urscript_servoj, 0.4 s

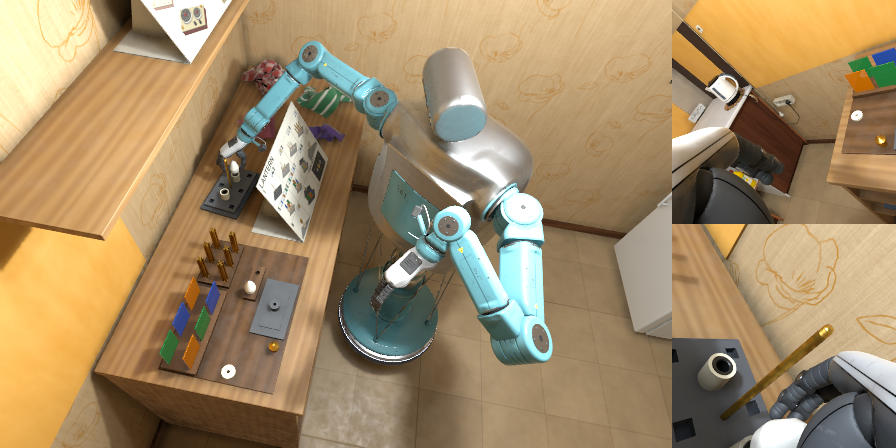R joints 73 94 -108 89 57 -17 48, 359 -625 94, 0 0 -100, 92 -40 0, 39, tips 15 19 124, 24 73 125, 6 73 125. L joints 84 44 -51 140 69 -115 80, 376 171 387, 0 0 -100, -100 0 0, 96, tips 15 12 123, 21 -106 124, 4 -106 125. Torso joints 377. Base. Camera 807 391 1271, -41 -41 -82, -77 63 7
servoj([1.2654, 1.6479, -1.8903, 1.5534, 0.9994, -0.3008, 0.8425]) # right
rq_move(151) # right
set_thumb([0.015, 0.019, 0.124]) # right
set_index([0.024, 0.073, 0.125]) # right
set_middle([0.006, 0.073, 0.125]) # right
servoj([1.4610, 0.7665, -0.8865, 2.4442, 1.2085, -2.0110, 1.3923]) # left
rq_move(0) # left
set_thumb([0.015, 0.012, 0.123]) # left
set_index([0.021, -0.106, 0.124]) # left
set_middle([0.004, -0.106, 0.125]) # left
set_torso([0.377])
set_base([0.000, 0.000, 0.0000])

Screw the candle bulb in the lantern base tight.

rq_move(184) # right
set_thumb([0.015, 0.027, 0.124]) # right
set_index([0.024, 0.066, 0.125]) # right
set_middle([0.006, 0.067, 0.125]) # right
set_base([0.000, 0.000, -0.0001])
